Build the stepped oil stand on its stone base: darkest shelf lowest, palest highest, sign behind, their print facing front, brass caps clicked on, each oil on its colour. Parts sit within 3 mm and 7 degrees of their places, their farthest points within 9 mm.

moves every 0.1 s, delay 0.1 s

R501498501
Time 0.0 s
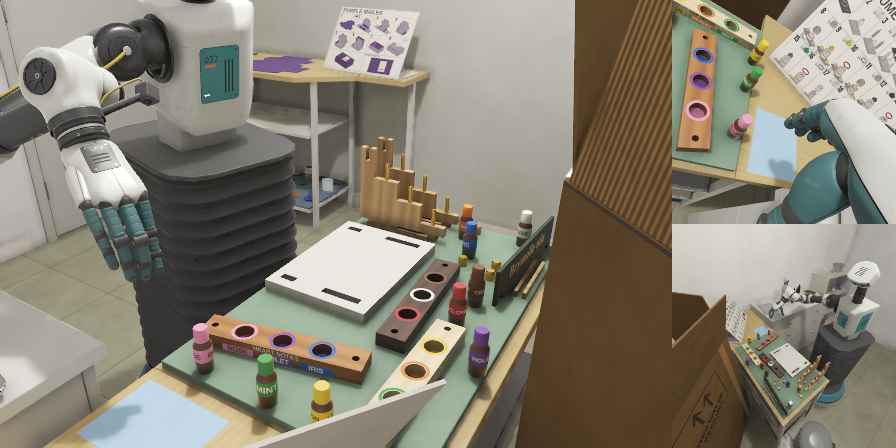C525 R437582409500600500565500424096t515488623i521606624m504606625r487607622l472604602e353568457

R501496501
R501492501e503500501
R501486501e508503502
R501480502499500500500e513503503
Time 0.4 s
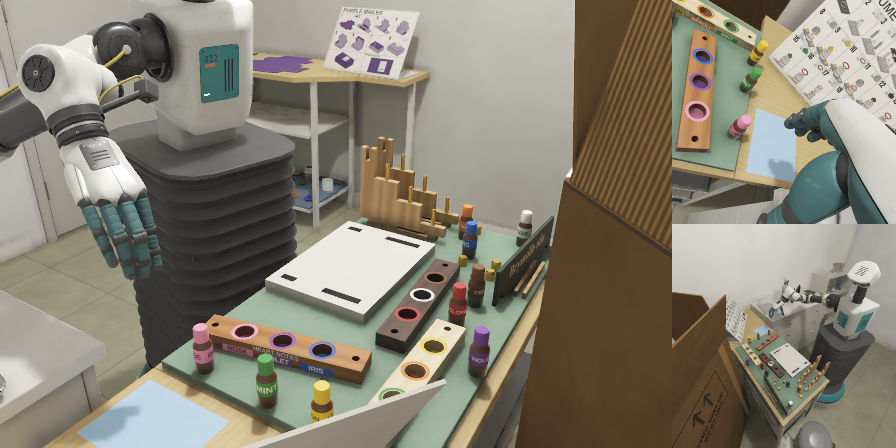C525 R437581409500600500565500424096t515488623i521606624m504606625r487607622l472604602e353567457

R501475502499500500500e515501503
R501472502e517497502
R501471501e516494502
R501474501e514491503
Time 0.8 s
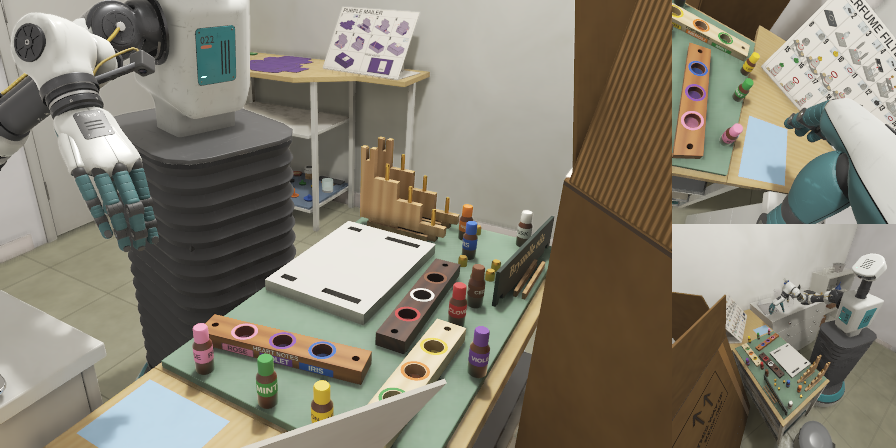C525 R437571409501600499565499424096t515488623i521606624m504606625r487607622l472604602e360568457

R501474501e512488503
R501477501e510487504
R501477501e509486504
R501476501e508484504
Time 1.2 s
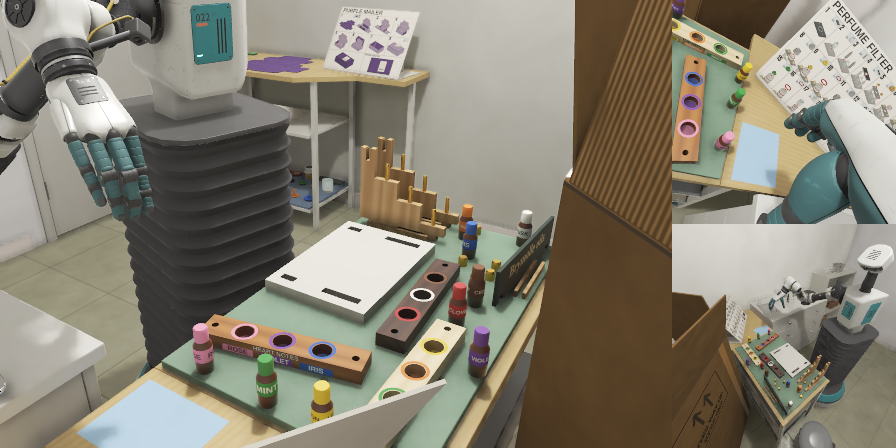C525 R437562409501600500565499424096t515488623i521606624m504606625r487607622l472604602e366565458

R501474501e507482503
R501476501e505481503
R501476501e505481503
R501477501e504480503
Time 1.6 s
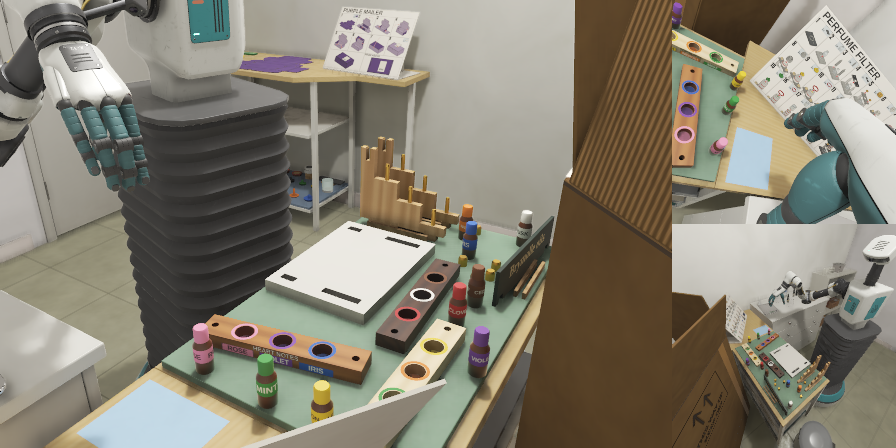C525 R437553409500600500565499424096t515488623i521606624m504606625r487607622l472604602e370559459

R501476501e503480503
R501478502e502480503
R501478502e502479503
R501476501e502478502
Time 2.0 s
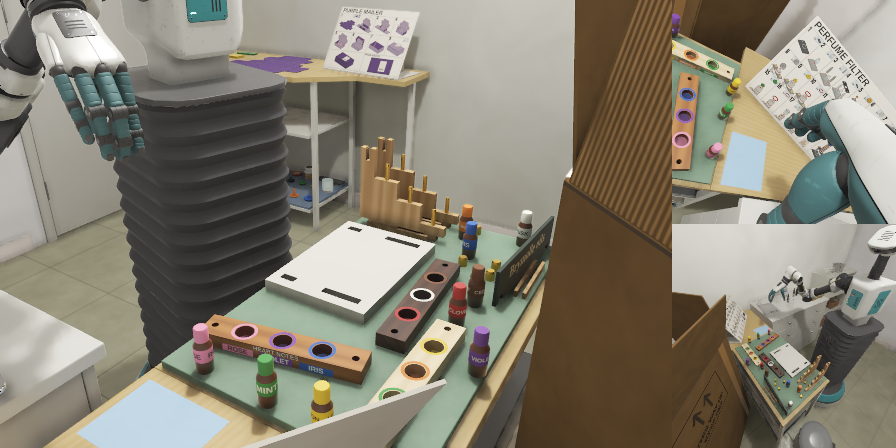C525 R437544409500600500565500424096t515488623i521606624m504606625r487607622l472604602e373552460

R501476501e501478502
R502478501e500479502
R502479501e500478502
R501477501e499477502
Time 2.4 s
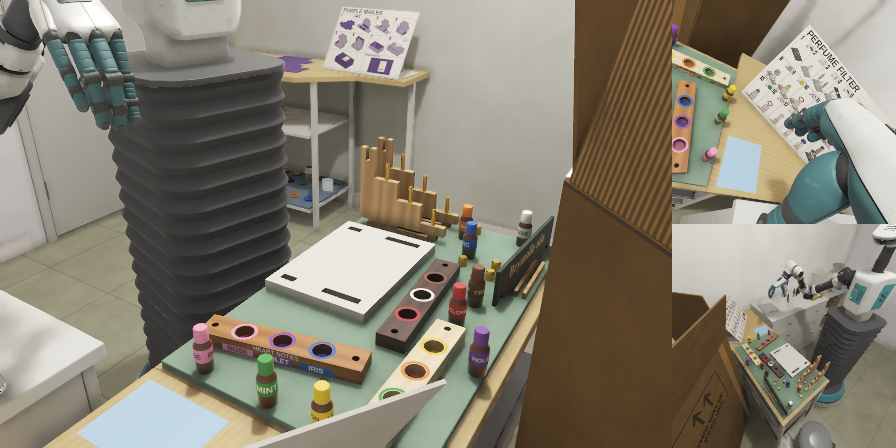C525 R437536409500600500565499424096t515488623i521606624m504606625r487607622l472604602e374544461

R501477501e498476501
R501480501e496478503
R501486501e495481503
R501491501e495487502
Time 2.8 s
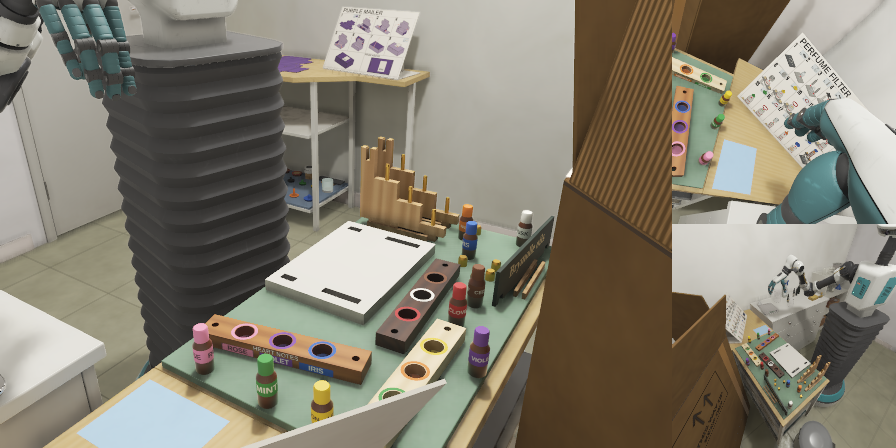C525 R437528409500600499565499424096t515488623i521606624m504606625r487607622l472604602e375536462

hold
hold
hold
hold
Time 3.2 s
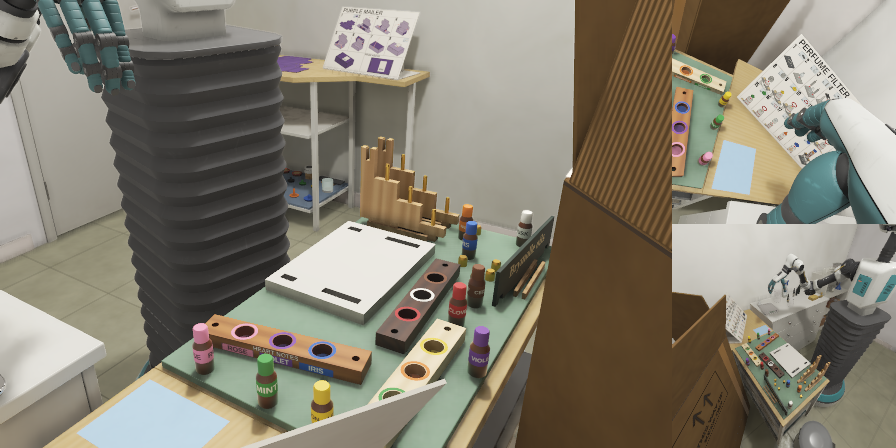C525 R437527409500600500565500424096t515488623i521606624m504606625r487607622l472604602e375533463

R501497502500500500500
hold
Rr500499500
Ri501500500m501500500r500482501l500495503
Ri502500500r501452490l503467506
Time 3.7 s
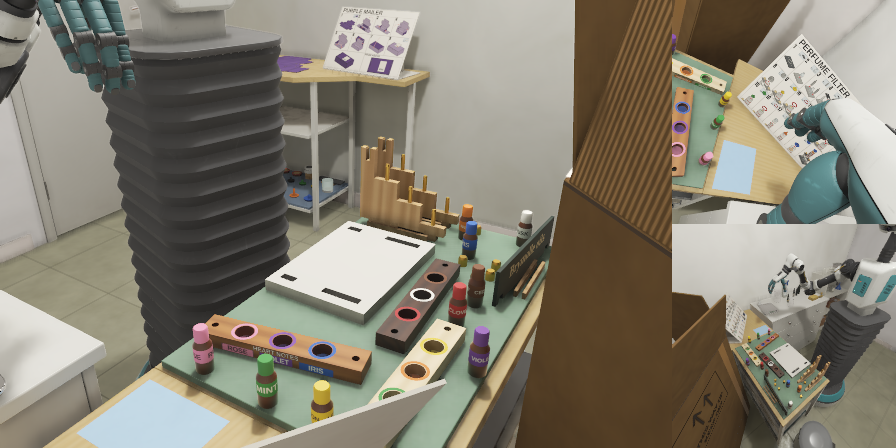C525 R437527409500600500565500424096t515488623i521606624m504606625r487606622l472604602e375533463

Rm502500500r502437461l507440489
Ri502500500r502454449l507441461
Rr502480458l502468454
Rr501497482l501493467
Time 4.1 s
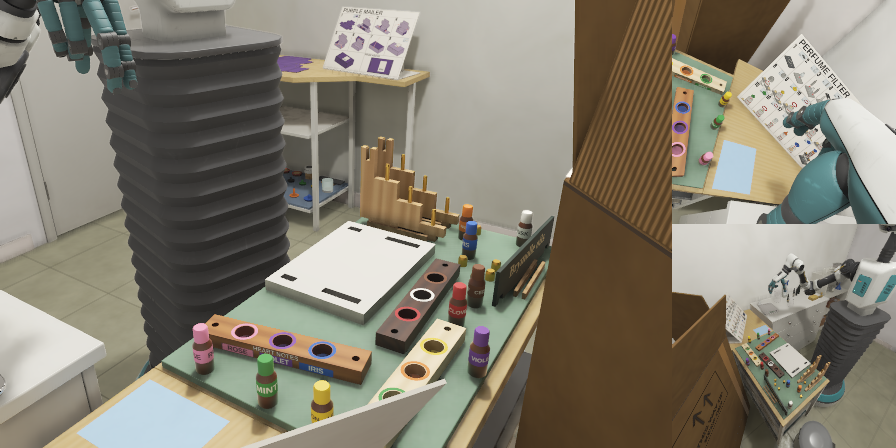C525 R437527409500600500565500424096t515488623i523605624m506606625r489541580l478539582e375533463

Rl501501490
Rt500504501i500494501m500495500r500500495l501500496
R503495501500497500500t500512501i500485501m500488500
R505492502500494500500t500511501i500486501m500488500
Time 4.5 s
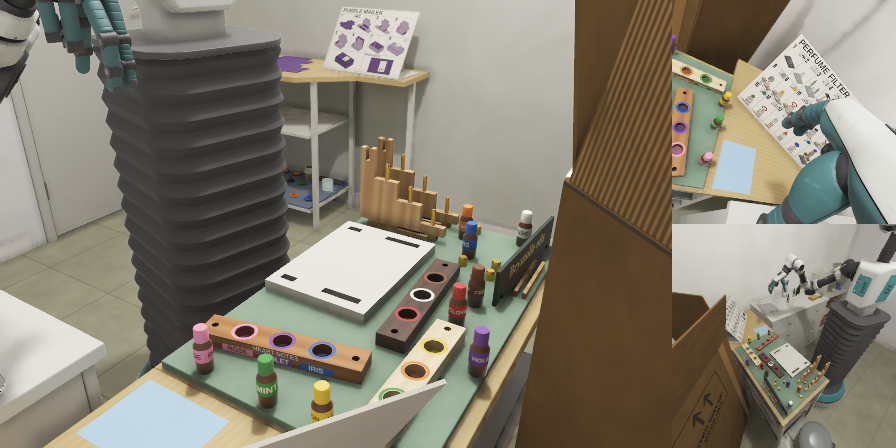C525 R437527409500600500565500424096t515490624i524602625m506604625r490540568l479539561e375533463

R510492503500490500500t500513500i500489500m500488500
R515494503500487500500t500512500i500489500m500488500
R518498503500486500500t500513500i500489500m500488500
R518500503500486501500t500514500i500489500m500488500
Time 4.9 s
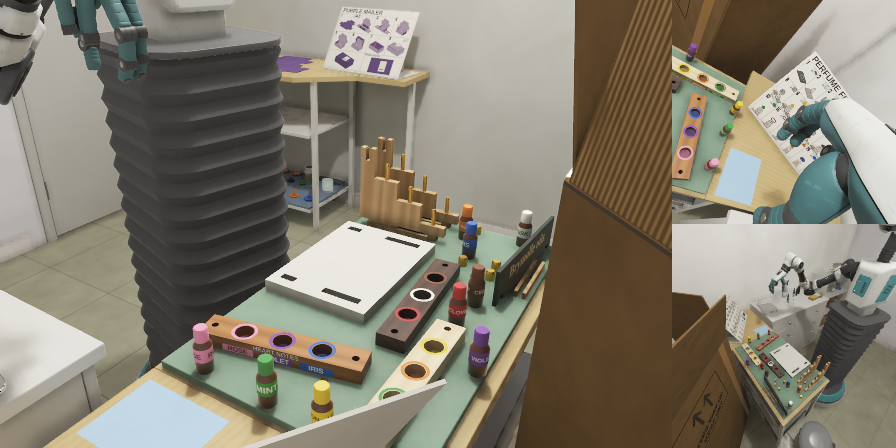C525 R441525409500600500575500434065t515506624i524585626m506588625r490540566l479539560e378533461

R514503504500488501500t500512500i500488500m500488500
R509503503500491500500t500510500i500488500m500488500
R503502502t500509500i500494500m500488500
Rt500509500i500494500m500495500
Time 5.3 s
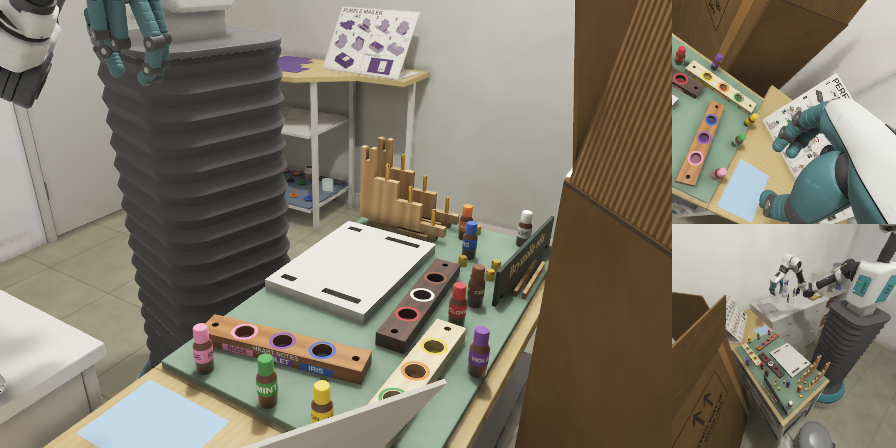C525 R446527410500600500584501446037t515520624i524571626m506573625r490540566l479539560e385534461

Rt500503500m500495500
Rt500503500
Rt500503499i500497499m500496499l500500499
Rt500502500i500500499m500499500
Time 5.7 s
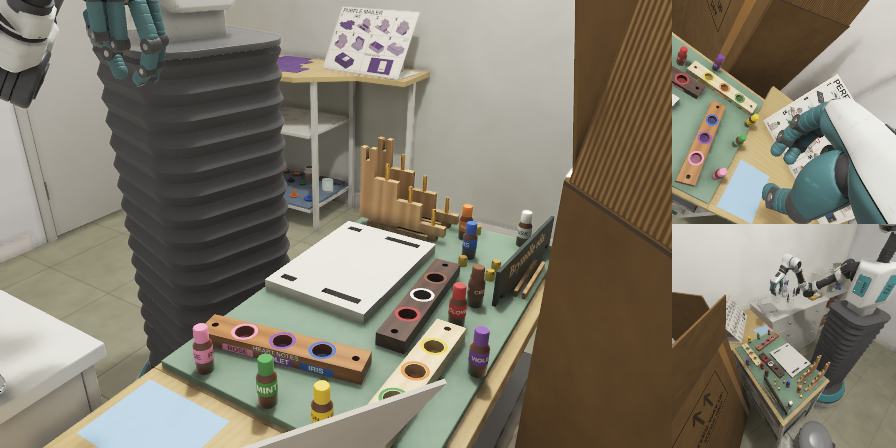C525 R445527410500600500584500446026t515526624i524566626m506567625r490540566l479539560e384534461

hold
R501497503i500501500
R502497503
hold
hold
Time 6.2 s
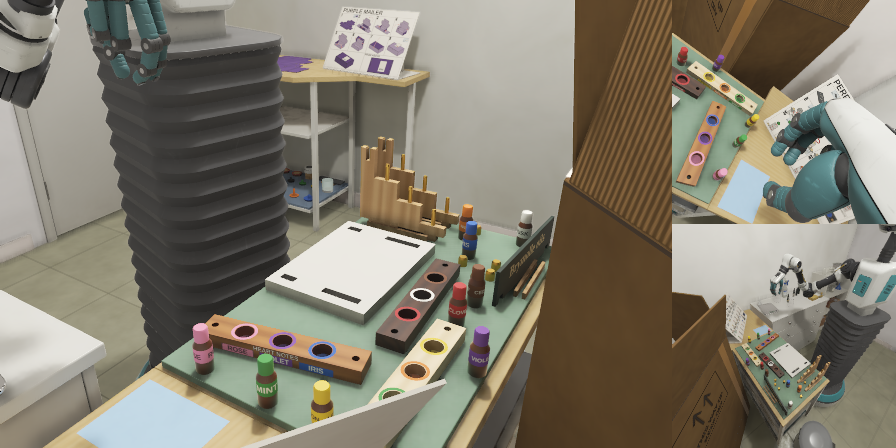C525 R446527410500600500584500446024t515527624i524566625m506566625r490540566l479539559e385535461

hold
B500501502
B498504509
B495510522
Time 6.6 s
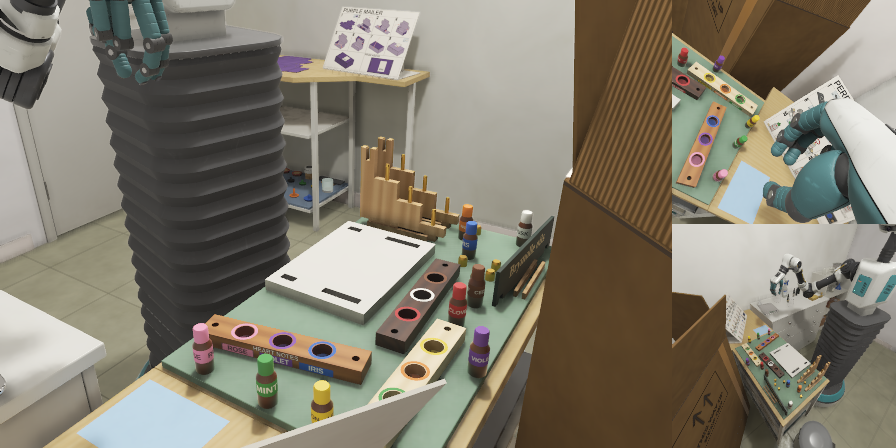C525 R446527411500600500584500446024t515527624i524566625m506566625r490540566l479539559e385535461

B492516538
B490522551
B488526562
B485530570
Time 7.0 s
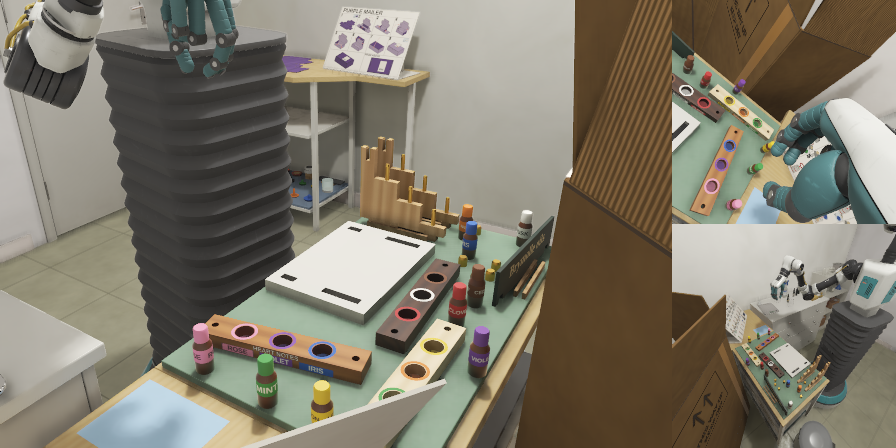C525 R466527421500600500590500456024t515527624i524566625m506566625r490540566l479539559e398535463

B484532574
B483533577
B484531575
B485530572
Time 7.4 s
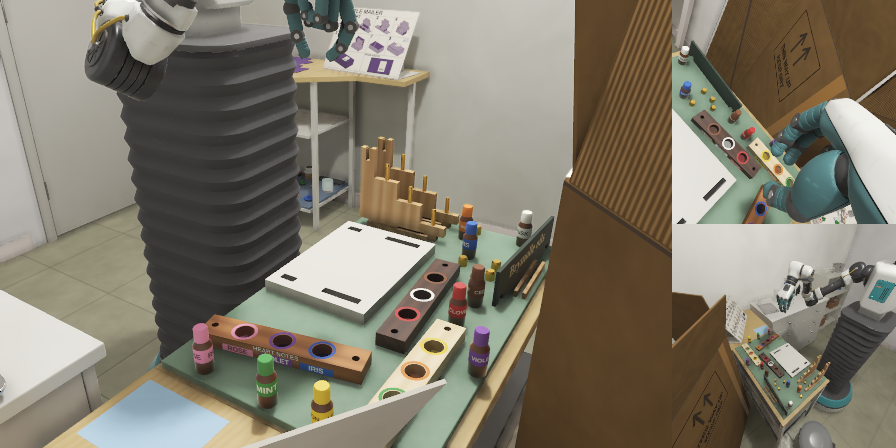C525 R500526446500600500597500477024t515527624i524566625m506566625r490540566l479539559e423535472

B486528565
B488524556
B491518544
B495512530
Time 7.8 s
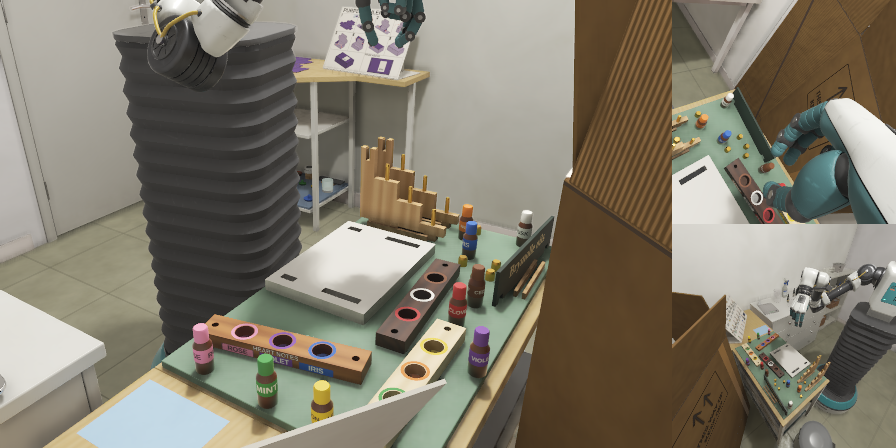C525 R523526472499600500600501495024t515527624i524566625m506566625r490540566l479539559e443534484

B497506514
hold
hold
hold
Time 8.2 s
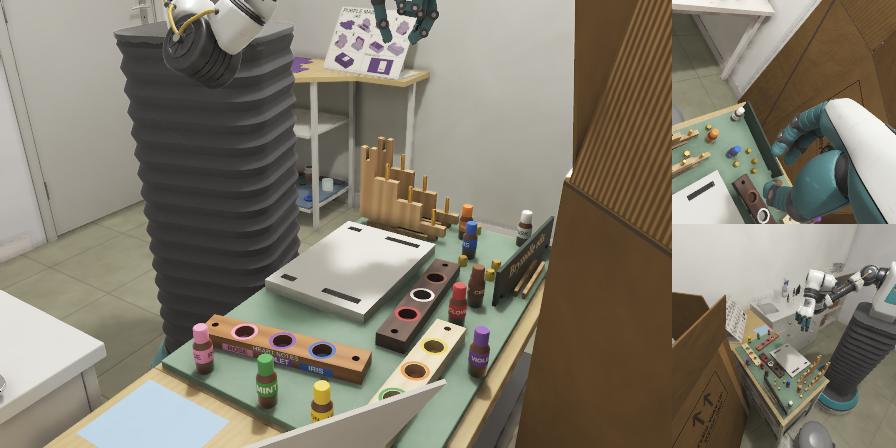C525 R527527478500600500600500498024t515527624i524566625m506566625r490540566l479539559e448534488

hold
hold
R500497503
hold
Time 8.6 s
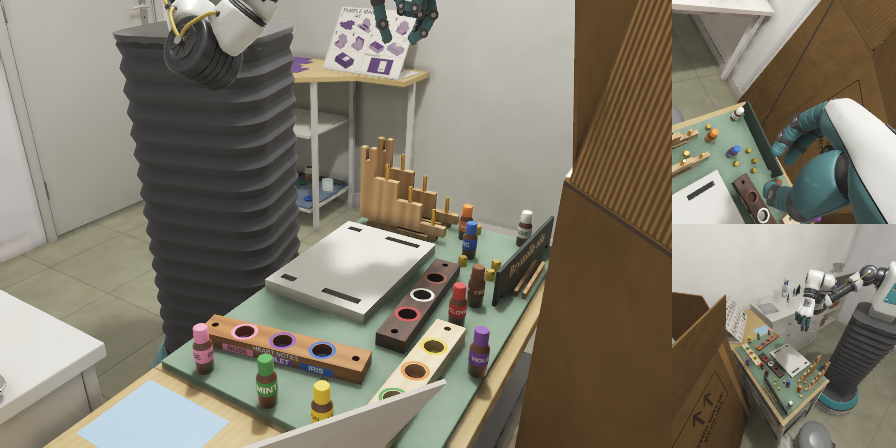C525 R527526478500600500600500498024t515527624i524566625m506566625r490540566l479539559e449535488

hold
hold
hold
R499500505500496500500
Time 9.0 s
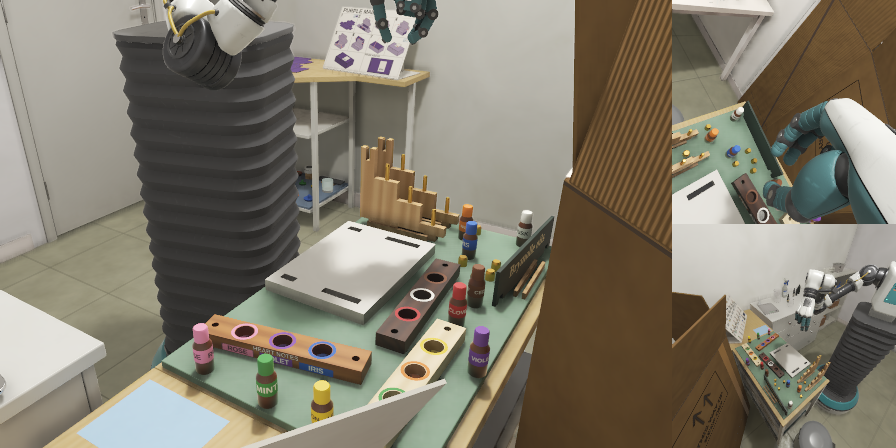C525 R527526478500600500600500498024t515527624i524566625m506566625r490540566l479539559e449534488

R499505510500491500500
R499519519500485500500
R500533529500481500500
R502541535500479500500
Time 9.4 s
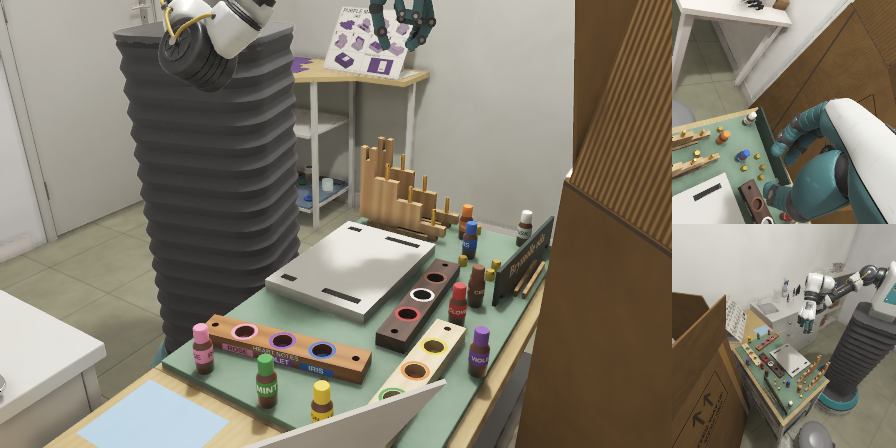C525 R527530481499600500600500509024t515527624i524566625m506566625r490540566l479539559e447535488

R503543535500479500500
R504544531500479500500
R503545527500478499500
R502546522500478499500
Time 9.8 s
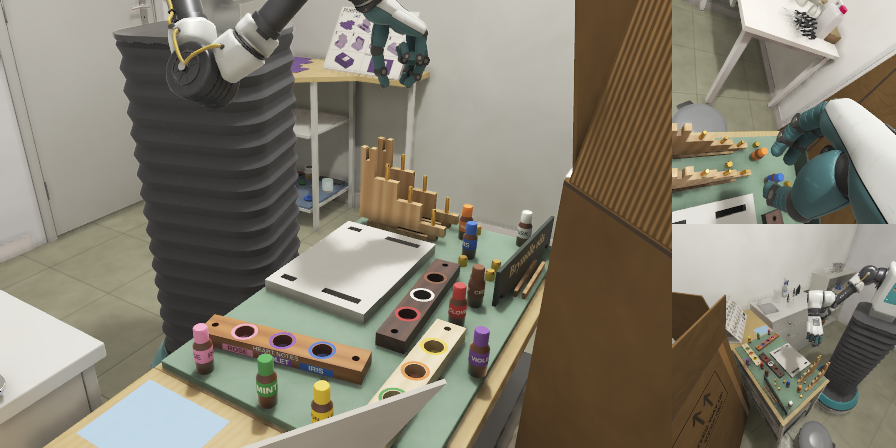C525 R528549495499600500592501540024t515527624i524566625m506566625r490540566l479539559e446546499

R500547518500478500500
R500547514500479500500
R500548512500479500500
R500549509500479500500
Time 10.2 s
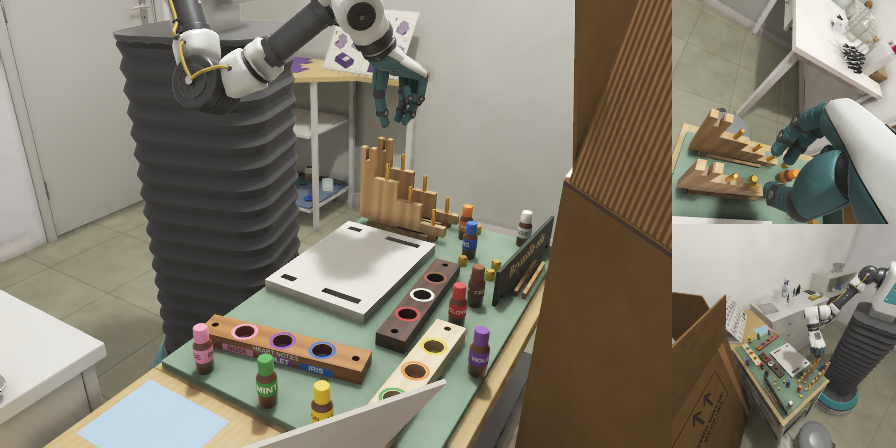C525 R528568501500600500576500565024t515527624i524566625m506566625r490540566l479539559e445552508

R500549507500479500500
R500540504499483499500
R500529502499488499500
R499515501499493499500
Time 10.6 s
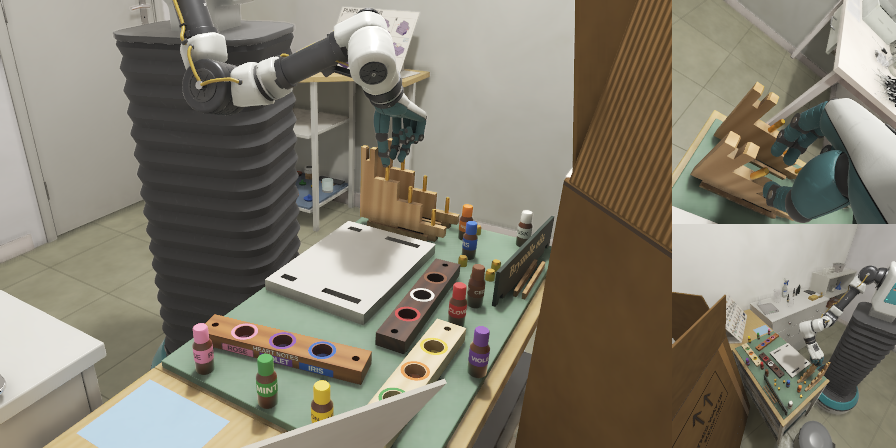C525 R529586503500600500557500582024t515527624i524566625m506566625r490540566l479539559e448554514

R499505501500497500500
hold
hold
hold
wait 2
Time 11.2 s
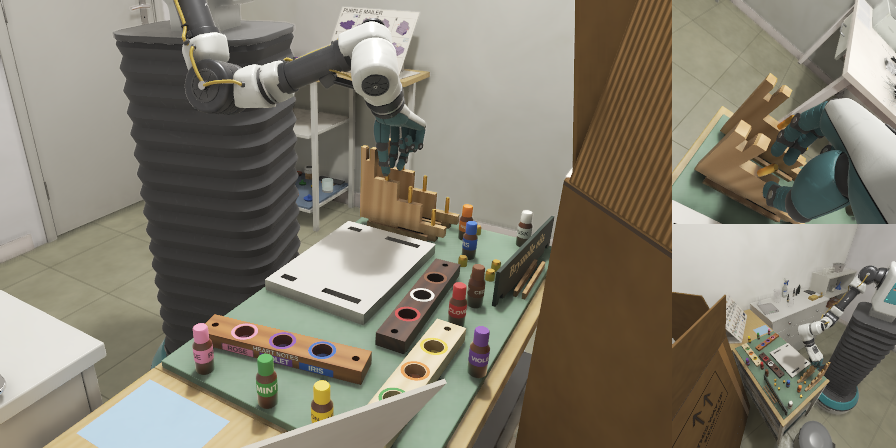C525 R528589503500600500554500584024t515527624i524566625m506566625r490540566l479539559e449554515

R500498500
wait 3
R499507500
R499515500
R498520501
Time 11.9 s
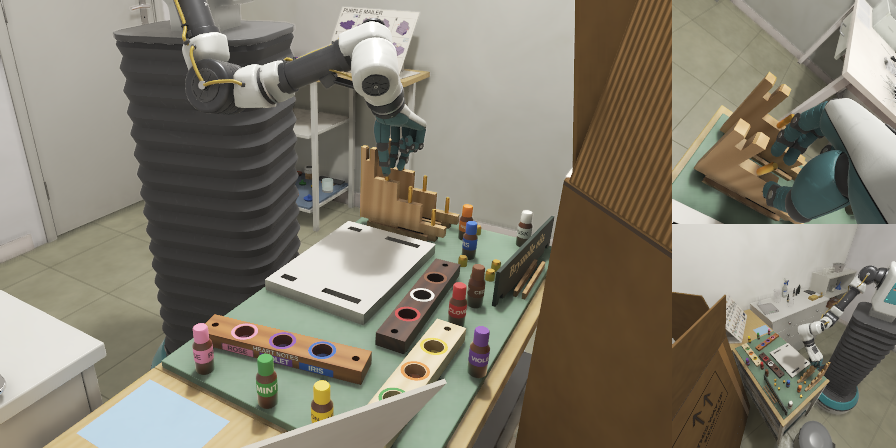C525 R529589502500600500554500584024t515527624i524566625m506566625r490540566l479539559e449554515

R499517501t500505500i500496501m500495500
R499511501
R500506501t500505500i500495500m500495500
Rt500505500i500493500m500495500
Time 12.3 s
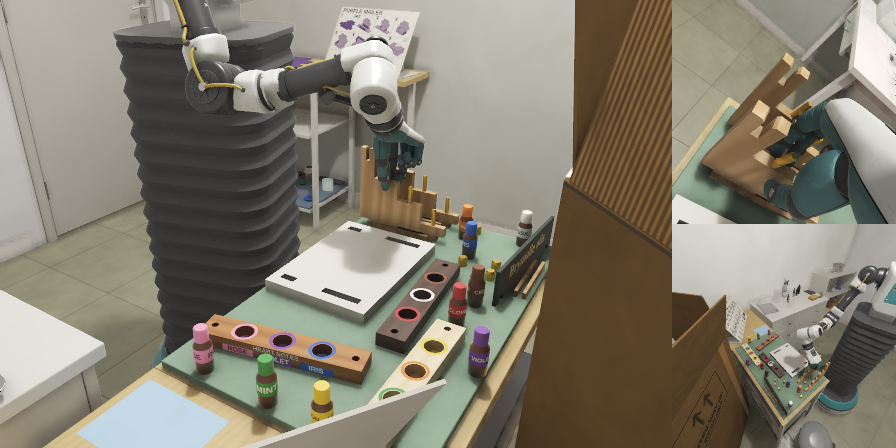C525 R528597502500600500554500584018t515530624i524564626m506563626r490540566l479539559e448555516

Rt500504500i500493500m500495500
Rt500504500i500494500m500494500
Rt500501499i500498499m500499499
Rt500508497i499496498m500498498r500501499
